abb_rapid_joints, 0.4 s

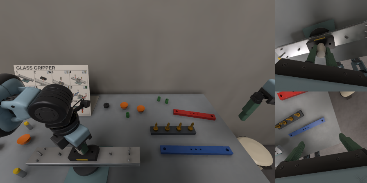R joints 145 74 -102 116 -75 102 -126, 402 -383 263, 0 1 -100, -21 -98 -1, 110. L joints 129 50 -106 130 95 -81 49, 378 196 143, 0 0 -100, -48 -88 0, 27. Torso joints 430. Base. Camera 188 0 533, 79 0 -61, 0 -100 0
T_ROB_R: MoveAbsJ [144.7,74.5,-101.8,115.9,-74.6,101.8,-125.5], vmax, fine, tool0;
T_ROB_R: g_MoveTo 110.0;
T_ROB_L: MoveAbsJ [129.2,49.8,-105.6,129.7,95.2,-80.8,49.3], vmax, fine, tool0;
T_ROB_L: g_MoveTo 26.7;
Set_torso [429.8];
Set_base [0.0,0.0,0.0];

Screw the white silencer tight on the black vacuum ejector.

T_ROB_L: MoveAbsJ [128.0,49.9,-104.2,129.7,94.8,-81.8,0.8], vmax, fine, tool0;
T_ROB_L: g_MoveTo 0.4;
Set_base [-0.1,0.0,0.0];
